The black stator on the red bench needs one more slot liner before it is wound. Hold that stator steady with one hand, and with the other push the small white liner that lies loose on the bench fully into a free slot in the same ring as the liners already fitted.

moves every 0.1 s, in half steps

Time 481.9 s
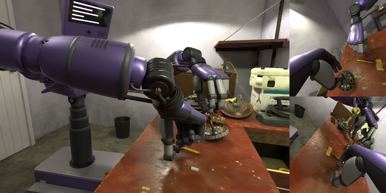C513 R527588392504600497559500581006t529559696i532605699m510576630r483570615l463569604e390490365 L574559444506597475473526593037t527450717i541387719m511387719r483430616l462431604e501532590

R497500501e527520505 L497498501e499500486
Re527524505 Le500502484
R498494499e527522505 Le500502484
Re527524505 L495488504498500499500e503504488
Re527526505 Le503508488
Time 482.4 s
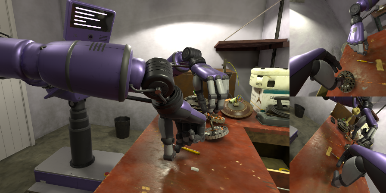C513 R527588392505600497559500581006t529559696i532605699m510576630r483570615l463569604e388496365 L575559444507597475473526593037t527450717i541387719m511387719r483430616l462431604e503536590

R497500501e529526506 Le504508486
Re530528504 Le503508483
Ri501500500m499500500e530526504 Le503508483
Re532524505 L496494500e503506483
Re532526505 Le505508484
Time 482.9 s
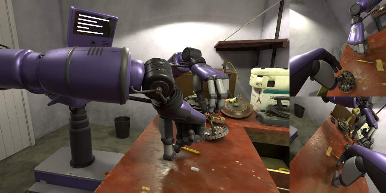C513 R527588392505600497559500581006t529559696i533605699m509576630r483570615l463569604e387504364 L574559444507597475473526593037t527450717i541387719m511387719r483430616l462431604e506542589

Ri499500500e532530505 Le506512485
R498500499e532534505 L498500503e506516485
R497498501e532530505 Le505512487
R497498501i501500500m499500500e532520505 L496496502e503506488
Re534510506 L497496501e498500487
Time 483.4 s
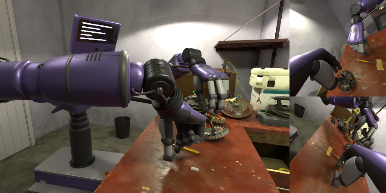C513 R527588392505600497559500581006t530559696i533605699m508576630r483570615l463569604e387514363 L575560444507597475473526593037t527450717i541387719m511387719r483430616l462431604e509547588

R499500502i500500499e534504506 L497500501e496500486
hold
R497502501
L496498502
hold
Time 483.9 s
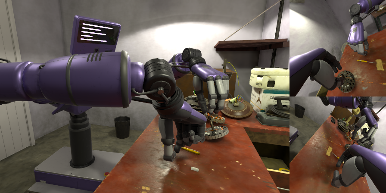C513 R527588392504600497559500581006t530559696i533605698m508576630r483570615l463569604e388515363 L574559444507597475473526593037t527450717i541387719m511387719r483430616l462431604e509548588

Rm499500500
hold
R503496495i501500501
R509494484m499500500
R521494468
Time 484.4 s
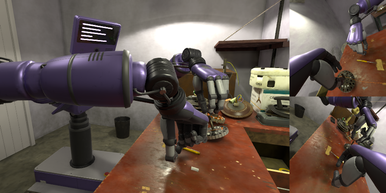C513 R529588390504600497559500581006t530559696i534605699m507576630r483570615l463569604e389514363 L575560444507597475473526593037t527450717i541387719m511387719r483430616l462431604e509548588

R533498455
R539502449
R539506449
R530506460
R520506474
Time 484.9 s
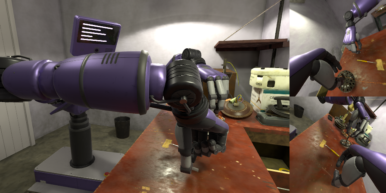C513 R539589377503600499559499581006t530559696i534605699m507576630r483570615l463569604e401513366 L575560444507596475473526593037t527450717i541387719m511387719r483430616l462431604e509549588

R507502488
Rm499500500
hold
hold
hold
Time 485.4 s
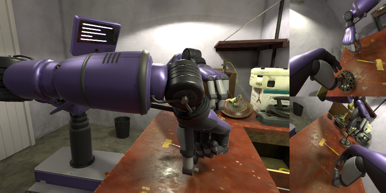C513 R539589376504600497559500581006t530559696i534605699m506576630r483570615l463569604e402513367 L575560444507597475473526593037t527450717i541387719m511387719r483430616l462431604e509548588

Ri501500500
R497500494502498501500m499500500
R494504475503494506500
R493508468505494507500i500500499
R496508479
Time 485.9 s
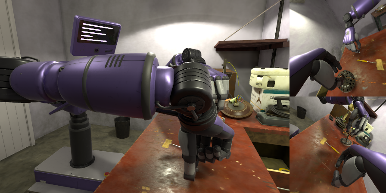C513 R539591371501600500556499583006t530559696i535605698m505576630r483570616l463569604e406513368 L575560444507597475473526593037t527450717i541387719m511387719r483430616l462431604e509548588

R496506495501500503500
R499500506
R503498511
R503498511
R503498511
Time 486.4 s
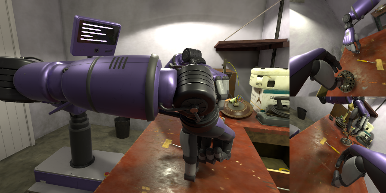C513 R539591373500600500556500583006t530559696i536605698m505576630r483570616l463569604e408514368 L575560444507597475473526593037t527450717i541387719m511387719r483430616l462431604e509548588

R502498508
R504494509
R505490515
R507488516
R501490510
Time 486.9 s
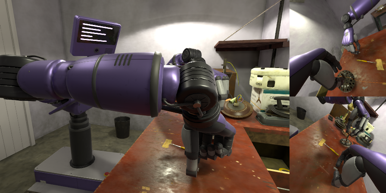C513 R542590376500600500556500583006t530559696i536605698m505576630r483570616l463569604e410513369 L575560444507597475473526593037t527450717i541387719m511387719r483430616l462431604e509548588

hold
R497498501
hold
R497498501
hold
R491498492500502500500
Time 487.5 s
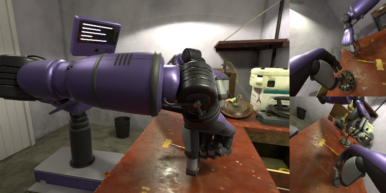C513 R541590376500600500556500583006t530559696i536605698m505576630r483570616l463569604e410512369 L575560444507597475473526593037t527450717i541387719m511387719r483430616l462431604e509548588

R485500482500506500500
R483500478500506500500
R485500482
R492502493
R496506500
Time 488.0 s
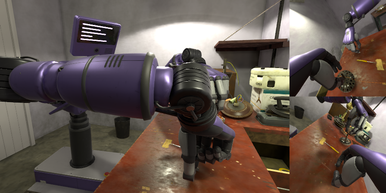C513 R539591372500600500559500581006t530559696i536605698m505576630r483570616l463569604e406513368 L575560444507597475473526593037t527450717i541387719m511387719r483430616l462431604e509548588

hold
hold
hold
hold
hold
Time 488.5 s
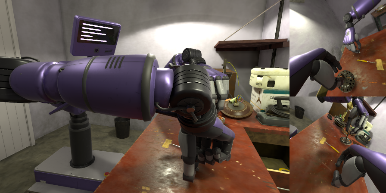C513 R539591372500600500559500581006t530559696i536605698m505576630r483570616l463569604e406514368 L575560444507597475473526593037t527450717i541387719m511387719r483430616l462431604e509548588

R499498502
hold
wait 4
R498498503m499500500
R500498507
R503498511
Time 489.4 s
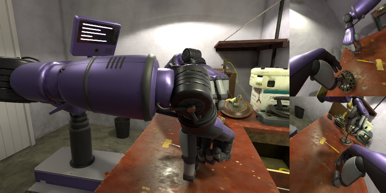C513 R539592372500600500559500581006t530559696i536605698m505576630r483570616l463569604e407513368 L575560444507597475473526593037t527450717i541387719m511387719r483430616l462431604e509548588

R503498511
R503496511
R504496509
R502494508
R500494507
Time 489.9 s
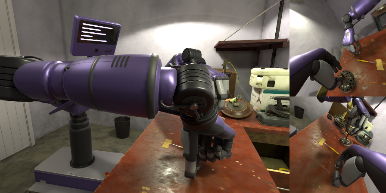C513 R541591375499600500559500581006t530559696i536605698m505576630r483570616l463569604e408513369 L575560444507597475473526593037t527450717i541387719m511387719r483430616l462431604e509548588

R503490511i501501501m499500500
R506486513
R506488510i501500500
hold
hold
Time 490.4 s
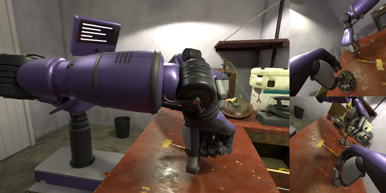C513 R542589377499600500559501581006t530559696i537605698m504576630r483570616l463569604e409512369 L575560444507597475473526593037t527450717i541387719m511387719r483430616l462431604e509548588

hold
Ri499500500
R495498497500506500500
R492502486500514500500
R491506483501514498500
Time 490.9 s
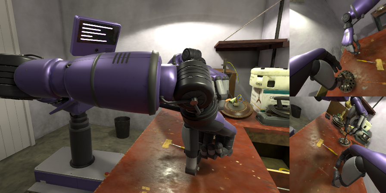C513 R542590376499600500563501578006t530559696i536606698m504576630r483570616l463569604e407512368 L575560444507597475473526593037t527450717i541387719m511387719r483430616l462431604e509548588

R493508491501508498500
R497506498
R497500501
hold
Ri499500500
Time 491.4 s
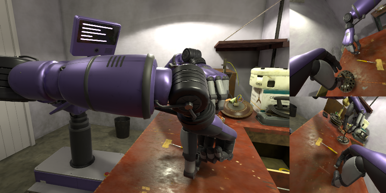C513 R541591375500600500565500576006t530559696i536605698m504576630r483570616l463569604e405513368 L575560444507597475473526593037t527450717i541387719m511387719r483430616l462431604e509548588

Ri498500500
Ri497500501
hold
R497498501m499500501
R499496502i498500500
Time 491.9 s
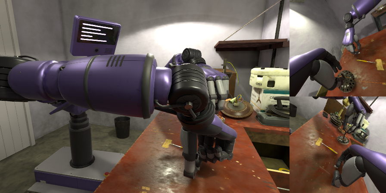C513 R541591375500600500565500576005t530559696i535605698m504575629r483570616l463569604e405513368 L575560444507597475473526593037t527450717i541387719m511387719r483430616l462431604e509548588

Ri497500500m498501501
hold
R499500502i500500499
Ri499500499
R498502503
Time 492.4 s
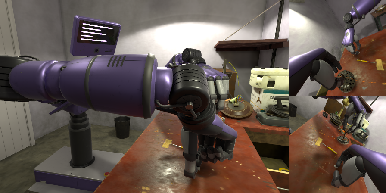C513 R542591375500600500565500576006t530559696i535606698m503575629r483570616l463569604e405513368 L575560444507597475473526593037t527450717i541387719m511387719r483430616l462431604e509548588

R500500504i497499500
R501500505
R502500508i496500500
R502500508
R504500509
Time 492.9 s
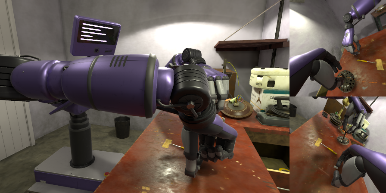C513 R543591376500600500565500576006t530559696i534606698m504575629r483570616l463569604e406512368 L575560444507597475473526593037t527450717i541387719m511387719r483430616l462431604e509548588

R506496510i499499500
R505490512i501499500
R502490508i503499500
Ri503499500
Ri502499499
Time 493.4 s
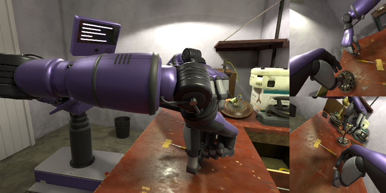C513 R544591378500600500565500576006t529559696i537607699m502576629r483570616l463569604e408512369 L575560444507597475473526593037t527450717i541387719m511387719r483430616l462431604e509548588

hold
R496498502r499500500
R498498511506496501500
R501500519512492503500
R503506518517492503500i499500500
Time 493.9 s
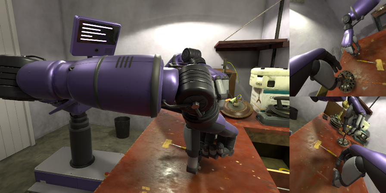C513 R544591380499600505563497578006t529559696i538606698m502576630r482570616l462569604e410513369 L575560444507597475473526593037t527450717i541387719m511387719r483430616l462431604e509548588

R505508512519496504500
R504504509514500504500
R504498509
R502494508
R501494505m501500500
